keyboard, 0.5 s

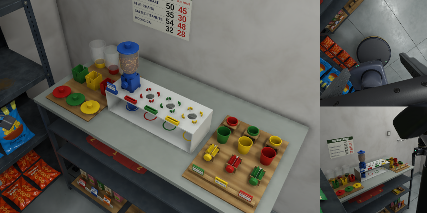R -422 643 456, 0 100 0, 52 0 -86, 110. Base. Camera 1053, 0 69 72, 100 -1 0

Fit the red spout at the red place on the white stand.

> d1 B 68 -43 3.2
